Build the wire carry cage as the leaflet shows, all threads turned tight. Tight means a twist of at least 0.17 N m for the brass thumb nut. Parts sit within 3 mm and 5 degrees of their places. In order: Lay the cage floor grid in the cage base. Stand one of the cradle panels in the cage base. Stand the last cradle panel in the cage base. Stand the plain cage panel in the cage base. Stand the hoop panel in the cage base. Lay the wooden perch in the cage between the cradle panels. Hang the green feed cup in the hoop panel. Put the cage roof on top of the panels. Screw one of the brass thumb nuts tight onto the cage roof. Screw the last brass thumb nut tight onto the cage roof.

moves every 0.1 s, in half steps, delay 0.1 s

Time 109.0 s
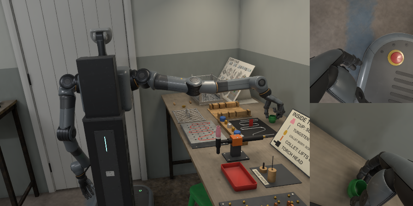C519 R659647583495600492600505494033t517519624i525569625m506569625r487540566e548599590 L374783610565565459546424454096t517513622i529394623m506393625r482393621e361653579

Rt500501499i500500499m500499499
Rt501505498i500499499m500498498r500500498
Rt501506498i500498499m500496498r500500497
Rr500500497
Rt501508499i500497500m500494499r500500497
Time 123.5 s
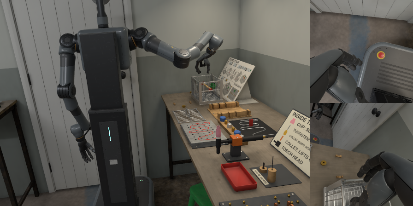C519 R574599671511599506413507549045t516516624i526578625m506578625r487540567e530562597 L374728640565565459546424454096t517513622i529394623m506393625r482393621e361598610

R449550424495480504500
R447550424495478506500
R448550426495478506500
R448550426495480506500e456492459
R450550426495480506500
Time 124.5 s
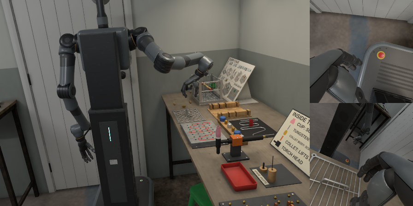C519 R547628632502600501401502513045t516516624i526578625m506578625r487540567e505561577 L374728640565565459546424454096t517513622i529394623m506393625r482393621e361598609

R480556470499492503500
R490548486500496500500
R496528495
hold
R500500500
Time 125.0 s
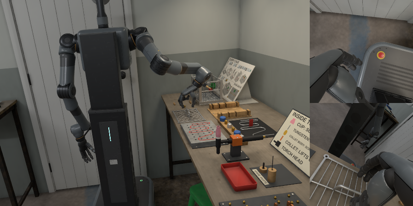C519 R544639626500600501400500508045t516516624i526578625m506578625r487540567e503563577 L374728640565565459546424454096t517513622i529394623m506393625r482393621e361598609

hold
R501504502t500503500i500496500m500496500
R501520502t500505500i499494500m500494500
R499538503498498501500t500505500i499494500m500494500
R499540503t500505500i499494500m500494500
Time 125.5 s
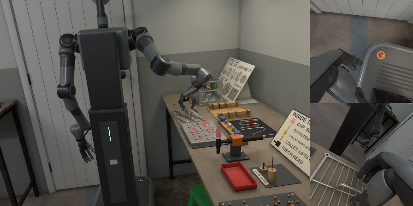C519 R543643626500600500400500508036t516520624i526572625m506573625r487540567e504564578 L374728640565565459546424454096t517513622i529394623m506393625r482393621e361598609

R501532502t500505500i499494500m500494500
R500518500t500505500i499494500m500494500
R500506500t500505500i499493500m500494500
Rt500505500i499493500m500494500
Rt500505499i499493499m500494499
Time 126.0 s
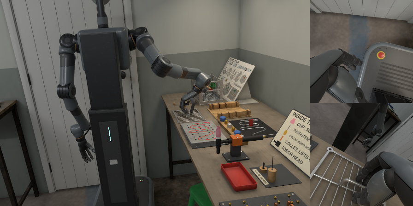C519 R544648626500600500400500507019t517527624i525562625m506563625r487540567e505566580 L374728640565565459546424454096t517513622i529394623m506393625r482393621e361598609

Rt500506499i499493499m500494499
Rt500505500i499494500m500494500
Ri500495500m500495500
Rt500504500i500495500m500495500
Rt500505500m500495500
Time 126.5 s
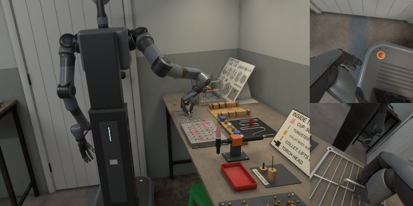C519 R544648626500600500400500507003t517534624i524553625m506555625r487540567e505566580 L374728640565565459546424454096t517513622i529394623m506393625r482393621e361598609

Rt500505500
Rt500505500m500499500
Rt500505500
Rt501504498i500497499m500496498
Rt501508497i500494498m500494497r500500497
Rt502512495i499492497m500492496
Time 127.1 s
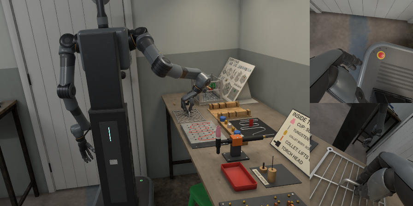C519 R544648626500600500400500507000t517539624i524552625m506552625r487540567e505566580 L374728640565565459546424454096t517513622i529394623m506393625r482393621e361598609

Rr500500497
Rr500500497
Rr500500497
Rm500495498r500500497
Rr500500497
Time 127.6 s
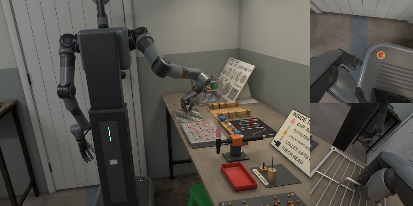C519 R544648626500600500400500507000t517540623i524551625m506549624r487541562e505566580 L374728640565565459546424454096t517513622i529394623m506393625r482393621e361598609

hold
R498496501t502512496r500501497
hold
hold
Rr500501499
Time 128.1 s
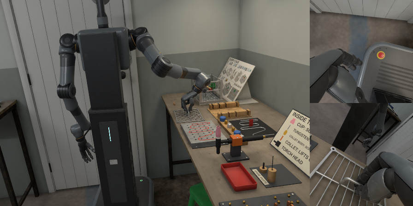C519 R544648626500600500400500507000t517541623i524550625m506549624r487541557e505566579 L374728640565565459546424454096t517513622i529394623m506393625r482393621e361598609

Ri499493497
R500488500
R500470500
R500446500
R499420498
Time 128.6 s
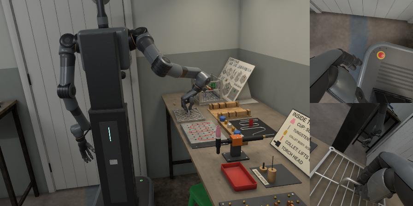C519 R544644627500600500400500507000t517541623i524550624m506549624r486542556e504564578 L374728640564565459546424454096t517513622i529394623m506393625r482393621e361598609

R499402498
R500394500
R501392502500502500500e489476485
R501392502500504500500e487494493
R504394507501510502500e492496494
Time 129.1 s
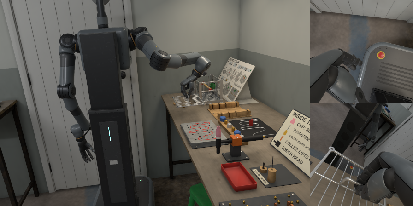C519 R543617627501600500400501508000t517541623i524550624m506549624r486542556e501556573 L374728640565565459546424454096t517513622i529394623m506393625r482393621e361598609

R509398516501518502500e506492498
R513416523500526500500
R517444528500532500500
R518470530501536502500
R518488530501538502500
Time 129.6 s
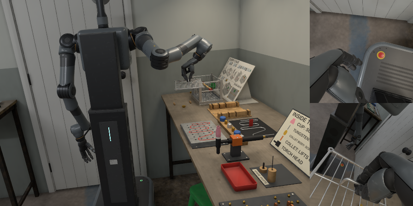C519 R546596631501600500404501526000t517541623i524550624m506549624r486542556e503555573 L374728640565565459546424454096t517513622i529394623m506393625r482393621e361598609

R518496532500538500500
R518498532502538499500
R516498531502536499500
R516498531500536500500e495532512
R516498531500538500500e493544519
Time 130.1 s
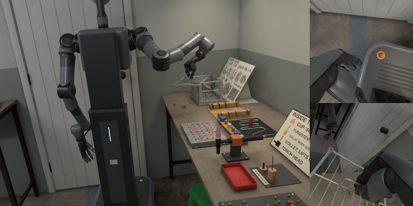C519 R551595641500600500421500561000t517541623i524550624m506549624r486542556e504560576 L374728640565565459546424454096t517513622i529394623m506393625r482393621e361598609

R516498531500538500500
R518498530499536498500
R518498530501536497500t501510497m500494497r500501500
R516496531502536499500e491540519
R516496531500536500500e493544523
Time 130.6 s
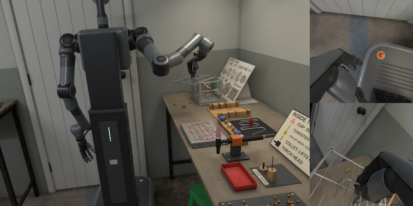C519 R556595649501600500447500585000t516541623i524550624m506549624r486543556e503567580 L374728640565565459546424454096t517513622i529394623m506393625r482393621e361598609

R516498533500536500500
R516498533500538500500
R516496531501538497500t502511496e492524515
R517496528501536497500e492540528
R512496524500528500500e495532525
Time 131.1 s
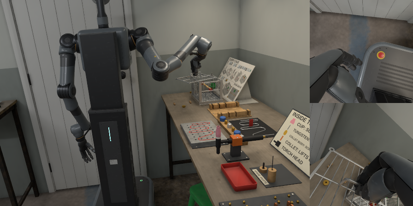C519 R561594657501600500479500598000t516540623i524550624m506549624r486543556e502575585 L374728640565565459546424454096t517513622i529394623m506393625r482393621e361598609

R506498513
hold
hold
hold
hold
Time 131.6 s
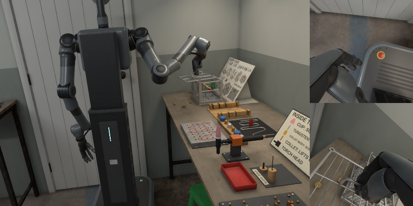C519 R563594660500600500488500599000t516541623i524550624m506549624r486543556e502577586 L374728640564565459546424454096t517513622i529394623m506393625r482393621e361598609

hold
R498500501
hold
hold
hold
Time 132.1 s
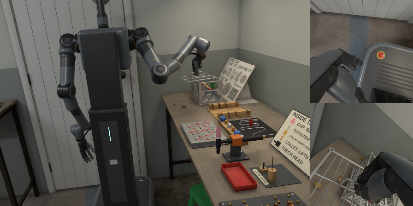C519 R562595660500600500488500599000t516541623i524550624m506549624r486543556e502577586 L374728640565565459546424454096t517513622i529394623m506393625r482393621e361598609

R506496513500516500500
R514496525500532500500
R516496531500538500500
R516498533499538498500
R516496533499536498500
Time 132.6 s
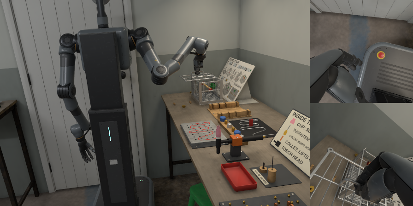C519 R565595665500600500511500599000t516541623i524550624m506549624r486543556e502579588 L374728640565565459546424454096t517513622i529394623m506393625r482393621e361598609

R516496531500536500500
R518496530500538500500
R518496530501538497500
R516496531501536497500
R516498531500536500500
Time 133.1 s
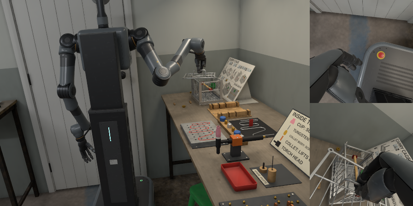C519 R570594673500600500544500590000t516541623i524550624m506549624r486543556e504583593 L374728640564565459546424454096t517513622i529394623m506393625r482393621e361598609

R516498531500536500500
R516496531499536498500
R516496533499538498500
R516496533500538500500
R518496530500536500500
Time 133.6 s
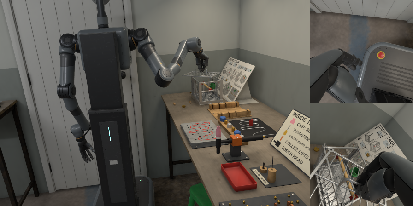C519 R575594682501600500572499569000t516541623i524550624m506549624r486543556e509587602 L374728640565565459546424454096t517513622i529394623m506393625r482393621e361598609

R518496530500536500500
R516496531499536498500
R516498531499536498500
R516498531500538500500
R516496531500538500500
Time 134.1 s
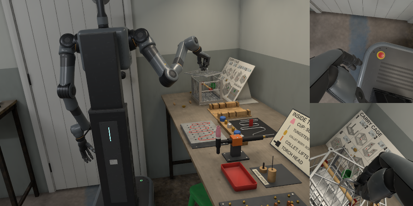C519 R580594690501600500592499540000t516541623i524550624m506549624r486543556e516589614 L374728640565565459546424454096t517513622i529394623m506393625r482393621e361598609

R516496533500536500500
R516498531500536500500
R516500531499536498500
R515504529499534498500t502510497
R511512522500526500500
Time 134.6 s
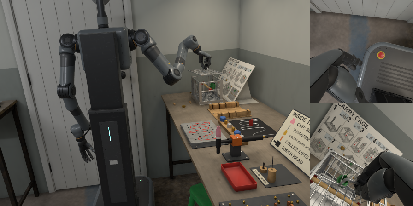C519 R584594698501600500600499510000t516541623i524550624m506549624r486543556e521590626 L374728640564565459546424454096t517513622i529394623m506393625r482393621e361598609

R507518515500518500500
R502512508
hold
R497496499500500500500
hold
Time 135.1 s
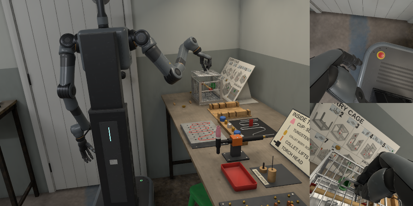C519 R586598702501600500600499495000t516540623i524550624m506548624r486543556e521591632 L374728640564565459546424454096t517513622i529394623m506393625r482393621e361598609

R500496500
R500498500
R502504499500498500500
R502508499502496499500
R504510499502496499500
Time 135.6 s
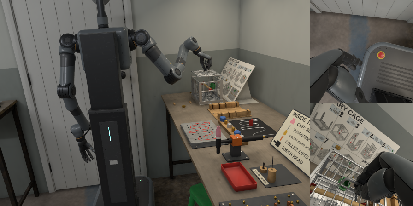C519 R587598702501600500600499496000t516540623i524550624m506548624r486543556e521591631 L374728640565565459546424454096t517513622i529394623m506393625r482393621e361598609

R504510499503496501500
R502506499
hold
hold
R497498499500498500500
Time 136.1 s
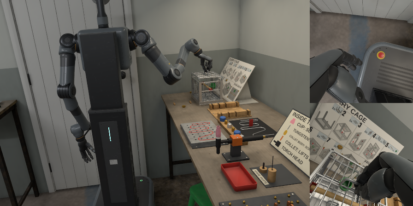C519 R587600701500600502600500498000t516540623i524550624m506548624r486543556e520591630 L374728640564565459546424454096t517513622i529394623m506393625r482393621e361598609

R497498499502496499500
R497498499
hold
hold
hold
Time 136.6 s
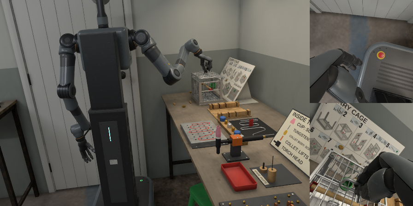C519 R587601701500600503600500500000t516540623i524550624m506548624r486543556e520591629 L374728640565565459546424454096t517513622i529394623m506393625r482393621e361598609

R497500499500502500500
hold
R500502500
R500504500
R500506500
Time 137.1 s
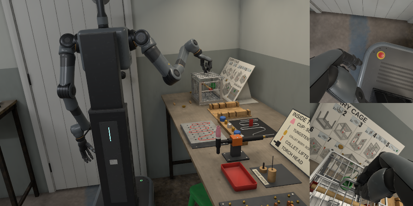C519 R587601701500600503600500499000t516540623i524550624m506548624r486543556e520592629 L374728640565565459546424454096t517513622i529394623m506393625r482393621e361598609

R500508500
R497510499
R497512499
R500512500
R500510500
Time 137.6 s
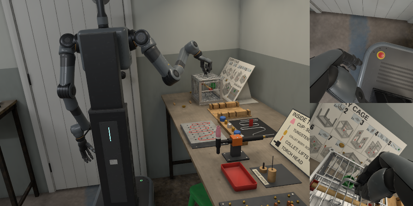C519 R587605701500600503600500499000t516540623i524550624m506548624r486543556e518592629 L374728640565565459546424454096t517513622i529394623m506393625r482393621e361598609

R497506499
R497502499
Rt502512496
Ri499493498
hold
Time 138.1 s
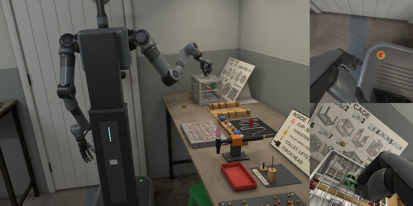C519 R587606701500600503600500499000t516541623i524551625m506548624r486543556e518593628 L374728640565565459546424454096t517513622i529394623m506393625r482393621e361598609

R500500500t501509497i500495498m500497498r500499501
Rt501503499i500501500m500500499
R500498500t500499500i500502500m500502500r500500501
Rm500502500
R500496500t500494500i501505499m500508500r500499503
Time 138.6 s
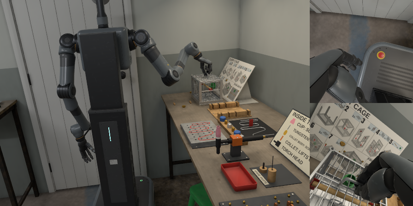C519 R587606701500600503600500499000t516539623i524553625m506550624r486543558e518593628 L374728640565565459546424454096t517513622i529394623m506393625r482393621e361598609

R500496500t500489500i501511500m500513501r500499505
R500492500t501484500i502518501m500517500r500499505
R500470500t501482500i502516500m500517500r500499505e513492502
R498446507500498500500t500483500i501516500m500516500r500499504e522486510
R488446529500488500500t500490500r500499503e524486522
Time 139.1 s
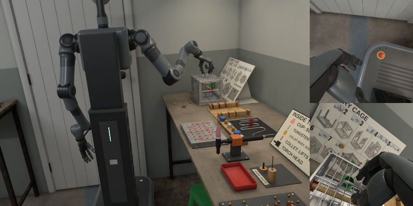C519 R587601701500600503600500499034t517521624i526571625m506571624r487541564e519592629 L374728640565565459546424454096t517513622i529394623m506393625r482393621e361598609

R474460556500478500500t500496500e522490531
R464490578497470499500e514494533
R459516590497466499500e508496533
R459528592500464500500e505498530
R459534590500464500500
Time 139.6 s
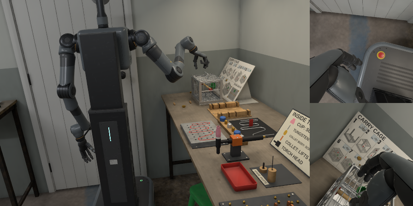C519 R578598722500600501596499527048t517514623i526579625m506579625r487540566e524589638 L374728640565565459546424454096t517513622i529394623m506393625r482393621e361598609

R460542586500466500500
R464548580500470500500
R469558570500474500500
R472566559502476499500
R479572546502482499500
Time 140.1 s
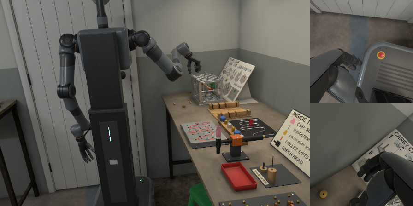C519 R568612743500600500585500552048t517514623i526579625m506579625r487540566e523590646 L374728640565565459546424454096t517513622i529394623m506393625r482393621e361598609

R483576534502486499500
R487578525500490500500
R491578518500494500500
R495576512502496499500e489506499
R495572506
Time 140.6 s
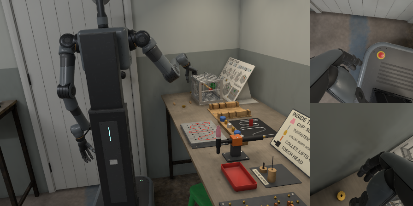C519 R566633749500600500581500559048t517514623i526579625m506579625r487540566e519592648 L374728640565565459546424454096t517513622i529394623m506393625r482393621e361598609

R498562501
R500550500500498500500
R500530500
hold
hold
